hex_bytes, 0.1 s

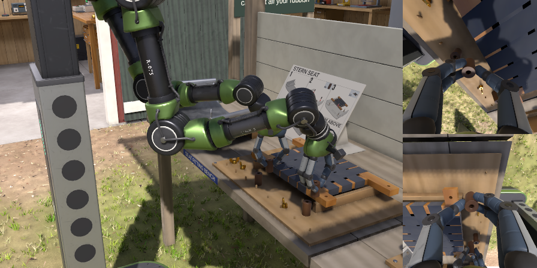R 295 524 987, 0 100 0, -87 0 -50, 12, tips 0 -15 145, 12 14 146, -12 15 146. L 203 544 1181, 0 100 0, 98 0 -22, 14, tips 0 16 144, 12 -14 146, -12 -15 146. Base. Camera 1401, -1 36 93, 100 2 0

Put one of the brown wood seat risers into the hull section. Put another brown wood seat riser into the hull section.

70A7927927FF80678FFFF8008008008008008008008008009117A978C81680675FFFF800800800800800800800800800800800800
